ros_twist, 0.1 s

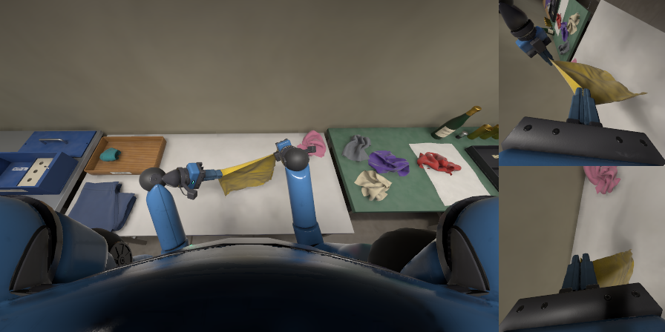R 529 -139 347, 70 2 -72, -65 -39 -65, 6. L 395 123 364, 35 -77 -53, -31 44 -85, 2. Base. Head 0 60. Camera 97 0 946, 50 0 -87, 0 -100 0

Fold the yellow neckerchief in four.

right_twist: {linear: {x: -0.007, y: 0.025, z: 0.018}, angular: {x: 0.00, y: -0.12, z: -0.10}}
right_gripper: {position: 0.003}
left_twist: {linear: {x: -0.024, y: 0.020, z: -0.017}, angular: {x: -0.02, y: -0.13, z: 0.04}}
left_gripper: {position: 0.003}
cmd_vel: {linear: {x: 0.000, y: 0.000}, angular: {z: 0.00}}
head: {pan: 0.00, tilt: 0.00}
